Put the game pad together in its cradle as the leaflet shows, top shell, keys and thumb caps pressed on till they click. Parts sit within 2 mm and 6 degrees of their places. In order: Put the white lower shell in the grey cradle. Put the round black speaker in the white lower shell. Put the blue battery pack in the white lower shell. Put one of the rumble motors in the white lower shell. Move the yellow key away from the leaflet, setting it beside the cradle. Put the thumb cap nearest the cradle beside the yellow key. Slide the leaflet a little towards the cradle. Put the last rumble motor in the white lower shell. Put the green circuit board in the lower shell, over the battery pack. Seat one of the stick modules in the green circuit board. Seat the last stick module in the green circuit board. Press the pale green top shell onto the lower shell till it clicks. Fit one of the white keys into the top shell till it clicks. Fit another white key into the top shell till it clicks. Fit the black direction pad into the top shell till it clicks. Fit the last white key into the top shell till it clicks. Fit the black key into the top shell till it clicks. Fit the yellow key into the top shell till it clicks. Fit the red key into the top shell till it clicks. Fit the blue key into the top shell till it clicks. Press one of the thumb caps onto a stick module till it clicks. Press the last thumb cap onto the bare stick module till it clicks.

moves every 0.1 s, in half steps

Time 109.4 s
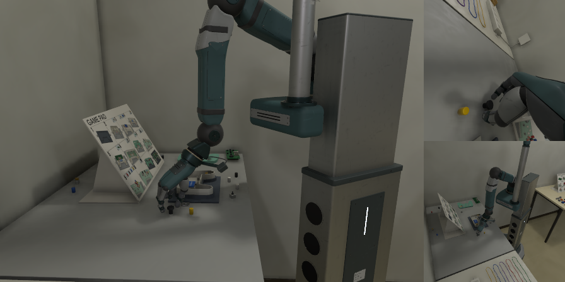C513 R469593445483596520422499438019t515523624i515571626m506543573e510455459

R500492500
R500476500
R500466500
R500468500
R500478500
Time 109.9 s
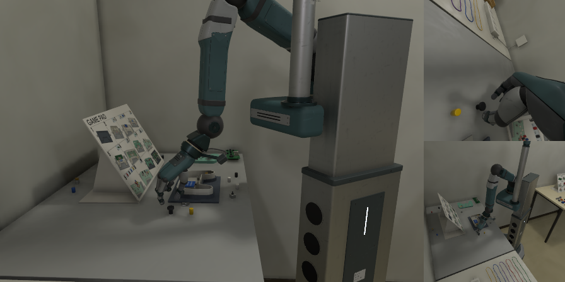C513 R469587445482596520422498438019t515523624i515571626m506544574e513449460

R500490500
hold
hold
B501500503
B503500511
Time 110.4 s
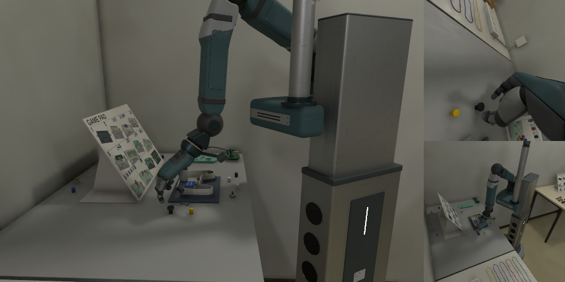C513 R469586444482596520422499437019t515523624i515571626m506544574e513448460

B506500522
B509500534
R502498500 B512501545
B515501555
B518501562
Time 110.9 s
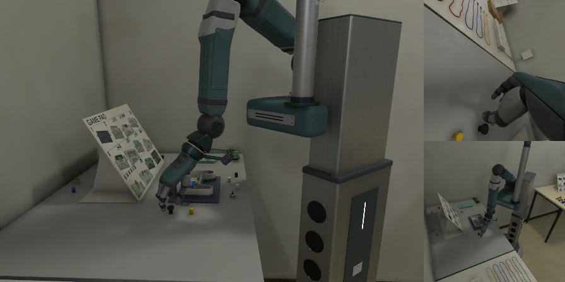C513 R472586433480596517431499427019t515523624i515571626m506544574e513448455

R500500500 B519501569
R500500498 B520501574
B521502577
B522502578
B521502576
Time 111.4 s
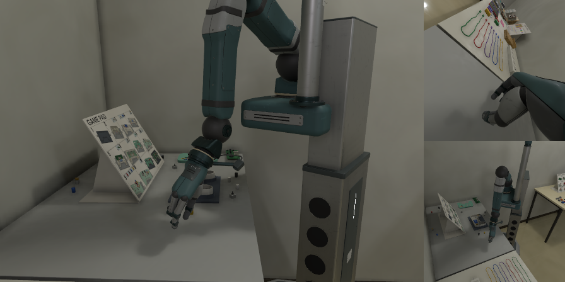C513 R481586412476596511454499411019t515523624i515571626m506544574e514448444

B520501572
B519501569
R500500500 B518501564
B515501557
B513501546
